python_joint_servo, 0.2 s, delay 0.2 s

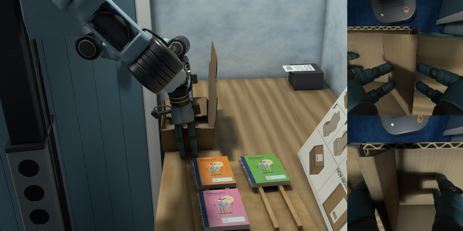R joints 44 24 -95 94 37 -70 0, 352 -52 15, 13 0 -99, 15 99 2, 112, tips 18 -66 131, 19 66 131, -19 66 131, -19 -66 131. L joints -3 10 -20 101 14 -88 -77, 379 142 39, 6 -12 -99, 16 98 -11, 38, tips 19 27 111, 19 -27 111, -19 -26 111, -19 26 111. Torso joints 870. Base. Camera 190 -1175 610, 10 91 -40, 99 -13 -5
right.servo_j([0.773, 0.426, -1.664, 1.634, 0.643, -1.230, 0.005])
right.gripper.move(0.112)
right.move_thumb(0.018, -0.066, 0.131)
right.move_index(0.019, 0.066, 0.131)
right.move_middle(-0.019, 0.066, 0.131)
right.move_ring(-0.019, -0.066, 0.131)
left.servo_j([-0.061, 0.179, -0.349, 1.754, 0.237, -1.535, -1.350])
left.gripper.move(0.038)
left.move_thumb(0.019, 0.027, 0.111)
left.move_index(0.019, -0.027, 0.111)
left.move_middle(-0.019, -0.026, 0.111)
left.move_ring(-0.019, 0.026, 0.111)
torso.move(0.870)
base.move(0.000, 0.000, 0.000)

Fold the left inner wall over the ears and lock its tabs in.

right.servo_j([0.771, 0.399, -1.675, 1.601, 0.634, -1.249, 0.009])
right.gripper.move(0.101)
right.move_thumb(0.019, -0.065, 0.131)
right.move_index(0.019, 0.059, 0.134)
right.move_middle(-0.019, 0.067, 0.131)
left.servo_j([0.003, 0.159, -0.409, 1.608, 0.147, -1.533, -1.315])
left.move_index(0.019, -0.029, 0.112)
left.move_middle(-0.019, -0.026, 0.110)
left.move_ring(-0.019, 0.027, 0.111)
